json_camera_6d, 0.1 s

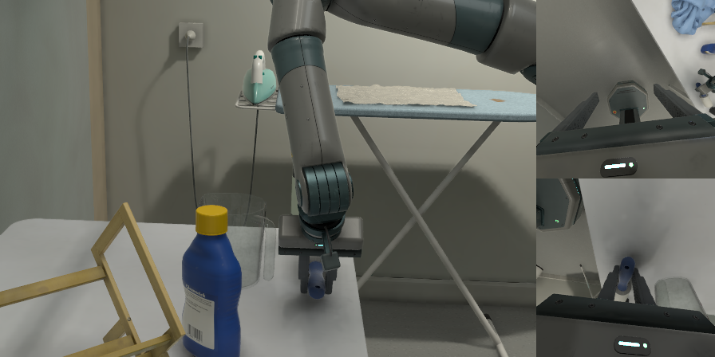R 82 179 1373, 0 64 77, -100 -3 3, 29. L 403 -75 847, -2 96 29, -85 -17 50, 128. Camera 600, 3 -96 -29
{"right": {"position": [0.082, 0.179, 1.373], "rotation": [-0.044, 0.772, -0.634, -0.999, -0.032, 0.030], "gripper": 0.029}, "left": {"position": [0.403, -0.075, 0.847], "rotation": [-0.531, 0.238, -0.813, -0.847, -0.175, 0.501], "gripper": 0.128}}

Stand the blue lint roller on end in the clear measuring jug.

{"right": {"position": [0.082, 0.155, 1.368], "rotation": [-0.047, 0.685, -0.727, -0.999, -0.039, 0.028], "gripper": 0.000}, "left": {"position": [0.403, -0.075, 0.848], "rotation": [-0.531, 0.237, -0.814, -0.847, -0.176, 0.501], "gripper": 0.128}}
